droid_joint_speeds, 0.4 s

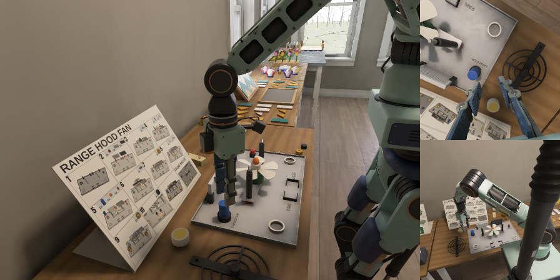R joints -64 53 -33 89 36 49 -27, 446 364 140, 0 0 -100, -69 72 0, 40. Torso joints 442. Base. Camera 269 857 535, 35 -83 -44, -93 -37 -5

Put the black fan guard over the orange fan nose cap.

[-0.14, 0.12, 0.30, -0.35, -0.30, 0.04, -0.51, 0.71, 0.000, 0.000, 0.000, 0.000]
